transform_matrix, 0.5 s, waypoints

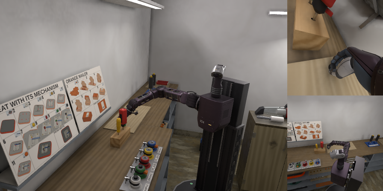R 429 -539 24, 0 0 -100, 97 -25 0, 15, tips 13 26 104, 20 54 105, 5 54 105, -8 34 53, -17 33 48. Base. Camera 1326 761 817, -61 -72 -32, -77 64 4
matrix: 0.251 0.968 -0.001 0.429 0.968 -0.251 -0.004 -0.539 -0.004 0.000 -1.000 0.024; gripper: 0.015; thumb: 0.013 0.026 0.104; index: 0.020 0.054 0.105; middle: 0.005 0.054 0.105; ring: -0.008 0.034 0.053; little: -0.017 0.033 0.048
base: 0.000 0.000 0.000

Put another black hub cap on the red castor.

matrix: 0.251 0.968 -0.004 0.413 0.968 -0.251 0.000 -0.512 -0.001 -0.003 -1.000 0.054; gripper: 0.001; thumb: 0.014 0.040 0.099; index: 0.019 0.047 0.103; middle: 0.005 0.047 0.102; ring: -0.008 0.034 0.049; little: -0.018 0.034 0.044
base: 0.000 0.001 0.000
